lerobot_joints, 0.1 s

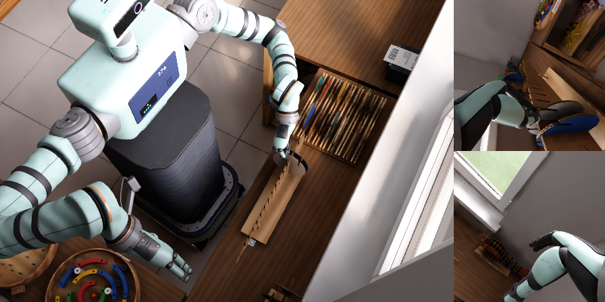R joints 119 100 -76 111 -112 102 -172, 430 -333 1279, 0 0 -100, 100 0 0, 81, tips 13 -10 103, 18 89 104, 3 90 105. L joints 30 44 -28 121 80 -80 -8, 439 121 921, 34 1 -94, -19 98 -6, 0, tips 13 -32 105, 14 -45 106, 5 -37 58. Torso joints 270. Base. Camera 649 -350 2091, -28 30 -91, 81 58 -7
{"right_j1.pos": 119.2, "right_j2.pos": 99.8, "right_j3.pos": -75.9, "right_j4.pos": 110.7, "right_j5.pos": -112.5, "right_j6.pos": 101.6, "right_j7.pos": -172.4, "right_grip.pos": 100, "right_thumb_x.pos": 12.6, "right_thumb_y.pos": -10.3, "right_thumb_z.pos": 103.3, "right_index_x.pos": 17.8, "right_index_y.pos": 89.0, "right_index_z.pos": 104.3, "right_middle_x.pos": 3.4, "right_middle_y.pos": 89.6, "right_middle_z.pos": 105.3, "left_j1.pos": 30.4, "left_j2.pos": 43.9, "left_j3.pos": -28.1, "left_j4.pos": 121.4, "left_j5.pos": 79.8, "left_j6.pos": -79.9, "left_j7.pos": -8.4, "left_grip.pos": 0, "left_thumb_x.pos": 13.0, "left_thumb_y.pos": -32.1, "left_thumb_z.pos": 105.2, "left_index_x.pos": 14.3, "left_index_y.pos": -44.6, "left_index_z.pos": 106.0, "left_middle_x.pos": 5.3, "left_middle_y.pos": -36.7, "left_middle_z.pos": 58.1, "t1.pos": 270.3, "forward.pos": 0.0, "left.pos": 0.0, "turn_left.pos": 0.0}

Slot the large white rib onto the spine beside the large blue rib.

{"right_j1.pos": 119.3, "right_j2.pos": 99.8, "right_j3.pos": -75.9, "right_j4.pos": 110.7, "right_j5.pos": -112.5, "right_j6.pos": 101.7, "right_j7.pos": -172.4, "right_grip.pos": 100, "right_thumb_x.pos": 12.6, "right_thumb_y.pos": -10.3, "right_thumb_z.pos": 103.3, "right_index_x.pos": 17.8, "right_index_y.pos": 89.0, "right_index_z.pos": 104.3, "right_middle_x.pos": 3.4, "right_middle_y.pos": 89.6, "right_middle_z.pos": 105.3, "left_j1.pos": 29.1, "left_j2.pos": 42.6, "left_j3.pos": -28.6, "left_j4.pos": 120.4, "left_j5.pos": 77.8, "left_j6.pos": -79.7, "left_j7.pos": -9.8, "left_grip.pos": 0, "left_thumb_x.pos": 14.3, "left_thumb_y.pos": -37.7, "left_thumb_z.pos": 103.7, "left_index_x.pos": 14.4, "left_index_y.pos": -39.8, "left_index_z.pos": 104.4, "left_middle_x.pos": 5.3, "left_middle_y.pos": -36.7, "left_middle_z.pos": 58.4, "t1.pos": 270.0, "forward.pos": 0.1, "left.pos": -0.1, "turn_left.pos": 0.0}
